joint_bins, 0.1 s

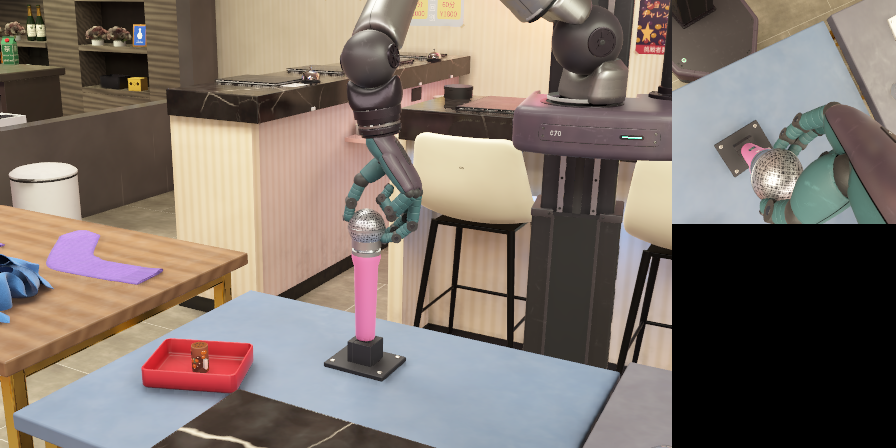R joints 60 52 41 93 -31 54 -113, 456 -255 220, 12 -45 -88, -22 86 -47, 45, tips 14 13 124, 23 72 125, 6 73 125, -10 43 56, -22 42 51. Torso joints 827. Base. Camera 1532 87 548, -90 -33 -28, -34 94 0

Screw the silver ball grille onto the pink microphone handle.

123 125 119 127 138 119 162 81 128 128 128 128 128 128 128 128 128 128 128 128 128 128 128 128 128 128 128
